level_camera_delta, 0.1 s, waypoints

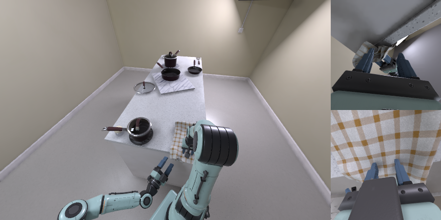R 149 707 333, 0 100 0, 98 0 -20, 45. L 20 731 276, 57 -5 82, -53 -78 32, 59. Camera 1623, 0 69 72, 100 0 0

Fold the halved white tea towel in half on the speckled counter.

R500502499499499500500 L514508518501498491500
